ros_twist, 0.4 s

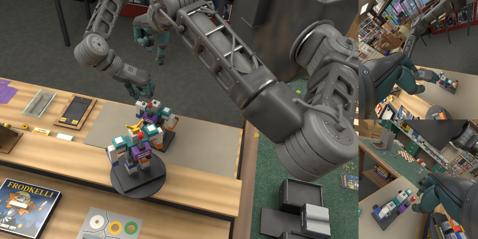R 406 -81 261, -14 8 -99, -86 48 16, 16, tips 15 25 124, 15 68 125, 7 43 74, -10 40 66. L 404 8 493, 1 -1 -100, -11 99 -1, 19, tips 15 -23 124, 15 -70 125, 6 -44 74, -10 -40 66. Base. Camera 659 606 979, -33 -57 -75, -90 44 6

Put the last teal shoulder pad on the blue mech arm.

right_twist: {linear: {x: -0.023, y: -0.076, z: 0.013}, angular: {x: 0.07, y: -0.12, z: 0.23}}
right_gripper: {position: 0.031}
right_thumb: {thumb_x: 0.001, thumb_y: -0.023, thumb_z: 0.000}
right_index: {index_x: 0.000, index_y: 0.027, index_z: 0.000}
right_middle: {middle_x: 0.000, middle_y: 0.000, middle_z: 0.000}
right_ring: {ring_x: 0.000, ring_y: 0.000, ring_z: 0.000}
left_twist: {linear: {x: -0.008, y: -0.001, z: -0.012}, angular: {x: -0.37, y: -0.07, z: -0.26}}
left_gripper: {position: 0.019}
left_thumb: {thumb_x: 0.000, thumb_y: 0.000, thumb_z: 0.000}
left_index: {index_x: 0.000, index_y: 0.000, index_z: 0.000}
left_middle: {middle_x: 0.000, middle_y: 0.000, middle_z: 0.000}
left_ring: {ring_x: 0.000, ring_y: 0.000, ring_z: 0.000}
cmd_vel: {linear: {x: 0.000, y: 0.000}, angular: {z: 0.000}}
